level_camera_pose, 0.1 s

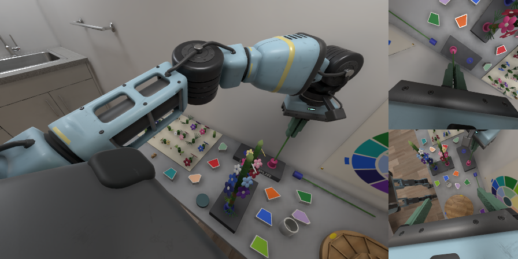R 366 134 104, -29 91 30, 71 -1 71, 110. L 311 323 342, 0 100 0, -96 0 27, 4. Base. Head 44 42. Camera 522, 0 67 74, 100 0 0
R592533276471591530571499571110 L578581336500600500404500527004 B500500500 E500500

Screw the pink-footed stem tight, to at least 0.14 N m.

L578581336500600500427500569000
